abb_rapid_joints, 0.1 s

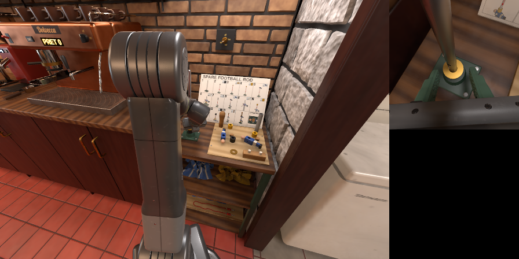R joints 23 22 95 27 28 -40, 549 -219 63, 64 -4 -77, -6 -100 0, 48. Torso joints 280. Base. Camera -86 -28 530, 77 -25 -59, -31 -95 0
MoveAbsJ [23.0,22.1,94.8,27.5,27.7,-40.2], vmax, fine, tool0;
g_MoveTo 48.4;
Set_torso [280.5];
Set_base [0.0,0.0,0.0];

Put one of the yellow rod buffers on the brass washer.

MoveAbsJ [27.3,20.7,95.4,30.7,30.4,-46.1], vmax, fine, tool0;
